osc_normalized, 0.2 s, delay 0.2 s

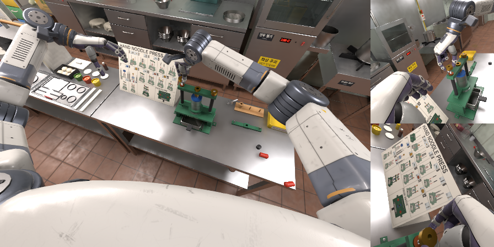R 637 110 1060, -1 0 -100, 83 56 0, 15, tips 15 25 124, 15 65 125, 6 45 63, -10 43 56, -22 42 51. L 567 375 1143, -15 -42 -90, -59 76 -26, 90, tips 15 6 124, 20 -99 125, 4 -99 125, -12 -99 121, -28 -99 105. Base. Head 9 58. Camera 118 11 1504, 52 8 -85, 16 -99 0

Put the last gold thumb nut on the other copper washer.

[-0.001, 0.001, -0.024, 0.000, 0.000, 0.000, 0.99, 0.000, 0.000, 0.000, 0.000, 0.000, 0.000, 0.000, 0.000, 0.000, 0.000, 0.000, 0.000, 0.000, 0.000, 0.000, 0.000, 0.000, 0.000, 0.000, 0.000, 0.000, -0.88, 0.000, 0.000, 0.000, 0.000, 0.000, 0.000, 0.000, 0.000, 0.000, 0.000, 0.000, 0.000, 0.000, 0.000, 0.000, 0.000, 0.000, 0.000, 0.000, 0.000]
